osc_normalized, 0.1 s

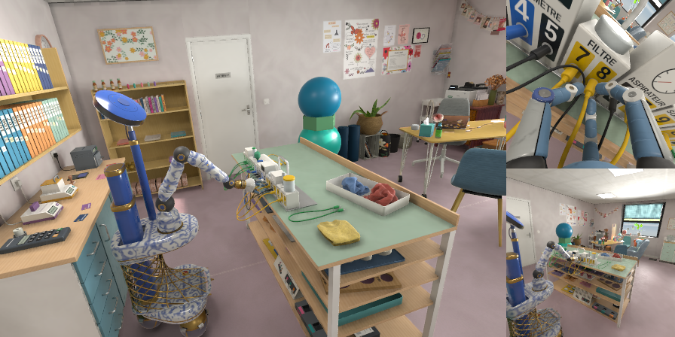R 688 -12 909, 92 17 -35, 21 -97 8, 22, tips 0 -20 146, 16 8 145, -17 10 146. Base. Camera 294 -1567 1660, 19 91 -36, 97 -24 -8

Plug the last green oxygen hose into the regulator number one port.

[-0.060, -0.012, 0.067, 0.000, 0.000, 0.000, 0.62, 0.000, 0.000, 0.000, 0.000, 0.000, 0.000, 0.000, 0.000, 0.000, 0.000, 0.000, 0.000]
